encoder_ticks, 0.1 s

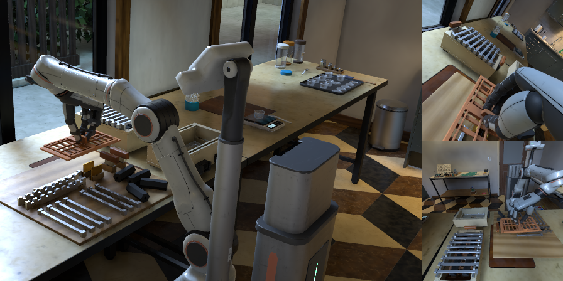R joints 1 28 61 -75 110 54, 693 -152 158, 0 -5 -100, -1 -100 5, 4, tips 21 54 176, 34 79 178, 9 79 178, -14 60 79, -31 59 72. Torso joints 237. Base. Camera -575 1062 867, 49 -79 -38, -83 -55 8
2054,2369,2745,1189,3302,2665,4,21,54,176,34,79,178,9,79,178,-14,60,79,-31,59,72,237,0,0,2048

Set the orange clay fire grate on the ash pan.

2105,2322,2794,1208,3257,2650,0,24,83,164,31,65,172,8,66,171,-15,60,79,-31,59,72,237,0,0,2048
